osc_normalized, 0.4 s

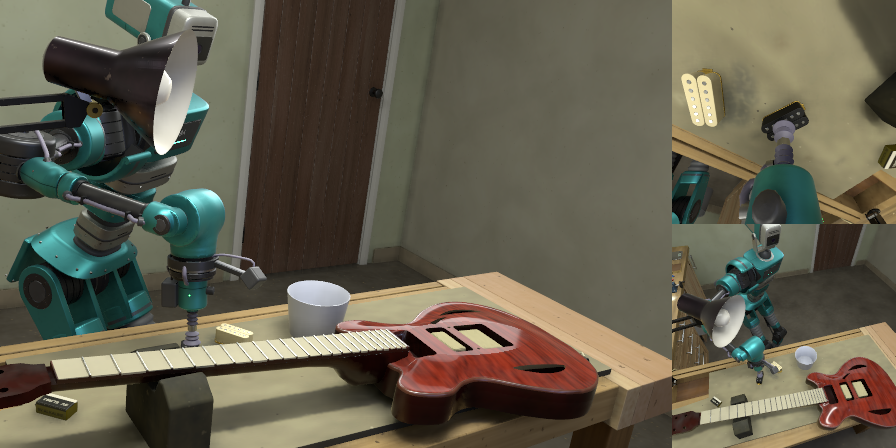R 437 -474 42, 11 -8 -99, 30 -95 11, 0. Camera 905 -1315 540, -30 91 -30, 93 35 13

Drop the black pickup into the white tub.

[0.001, -0.003, -0.059, 0.023, 0.026, 0.000, 1.00]
